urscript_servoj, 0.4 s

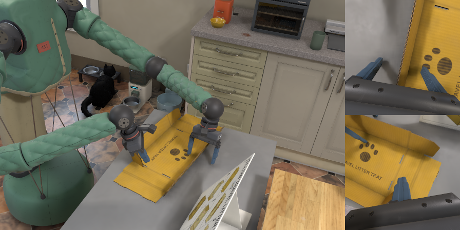R joints 52 51 -46 107 -116 84 14, 826 -305 86, 37 20 -91, 48 -88 0, 0. L joints 68 5 -57 55 -112 88 -55, 981 -114 19, -1 -31 -95, -99 12 -3, 99. Torso joints 590. Camera 1304 -1241 1010, -31 76 -57, 91 42 6
servoj([0.9074, 0.8949, -0.7983, 1.8654, -2.0166, 1.4589, 0.2455]) # right
rq_move(255) # right
servoj([1.1879, 0.0803, -0.9980, 0.9648, -1.9606, 1.5409, -0.9629]) # left
rq_move(25) # left
set_torso([0.590])

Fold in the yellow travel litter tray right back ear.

servoj([0.9987, 0.7943, -0.8162, 1.6233, -2.0675, 1.4573, 0.2134]) # right
servoj([1.1708, 0.0897, -1.0043, 0.9878, -1.9787, 1.5115, -0.9553]) # left
rq_move(23) # left
